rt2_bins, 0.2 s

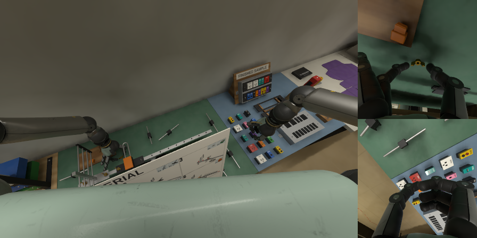R 390 -437 183, 0 1 -100, 100 -7 0, 0, tips 0 0 145, 23 11 108, 0 11 108, -23 11 108. L 377 341 27, -19 -13 -97, 59 -81 0, 36, tips 0 29 145, 23 -101 131, 0 -25 145, -23 -100 132. Base. Camera 123 -5 846, 52 -3 -85, -7 -100 0

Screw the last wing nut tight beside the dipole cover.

0 128 128 128 128 128 128 255 128 128 128 128 128 128 128 128 128 128 128 128 128 127 124 128 128 128 193 128 125 128 128 128 128 128 132 128 128 128 128 128 128 128
